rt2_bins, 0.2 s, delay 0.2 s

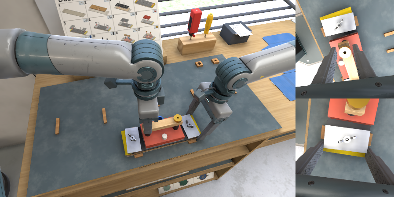R 434 -136 36, -1 21 -98, 100 1 -1, 94. L 437 51 127, 0 -1 -100, 98 -17 0, 37. Base. Camera 161 124 632, 59 -16 -79, -26 -96 0

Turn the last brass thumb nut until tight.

0 128 128 128 128 128 128 92 128 128 128 128 128 214 180 128 128 128
